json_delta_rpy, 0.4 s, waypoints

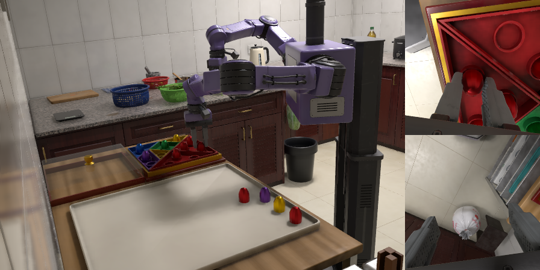R 400 -246 200, 0 0 -100, 36 93 0, 94. L 474 72 51, 0 0 -100, 98 21 0, 29. Base. Camera 348 1365 502, 9 -95 -31, -99 -6 -8

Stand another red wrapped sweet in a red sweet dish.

{"right": {"position": {"x": -0.3, "y": 0.2, "z": 0.0}, "rotation": {"roll": 0.0, "pitch": -0.1, "yaw": 0.1}}, "left": {"position": {"x": 0.3, "y": 0.1, "z": -3.7}, "rotation": {"roll": -0.3, "pitch": 0.1, "yaw": 0.2}, "grip": 0.47}, "base": {"forward": -0.1, "left": 0.0, "turn_left": 0.0}}
